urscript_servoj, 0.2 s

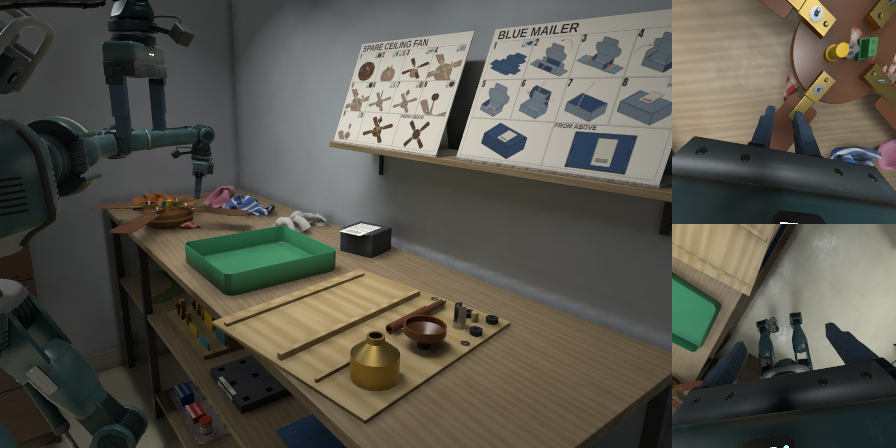R joints 150 20 -119 83 -36 97 -129, 405 -99 424, 0 0 -100, 0 -100 0, 110. L joints 92 102 -90 54 84 -100 -29, 161 763 130, -15 -5 -99, -33 94 1, 26. Torso joints 353. Base. Camera 766 -846 477, -7 96 -26, 100 7 1
servoj([2.6125, 0.3569, -2.0777, 1.4448, -0.6337, 1.6909, -2.2548]) # right
rq_move(0) # right
servoj([1.6064, 1.7774, -1.5635, 0.9423, 1.4575, -1.7368, -0.5095]) # left
rq_move(195) # left
set_torso([0.353])
set_base([0.000, 0.000, 0.0000])

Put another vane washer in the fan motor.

servoj([1.6067, 1.7352, -1.5649, 1.0620, 1.5149, -1.7322, -0.1943]) # left
set_base([0.000, 0.000, 0.0001])
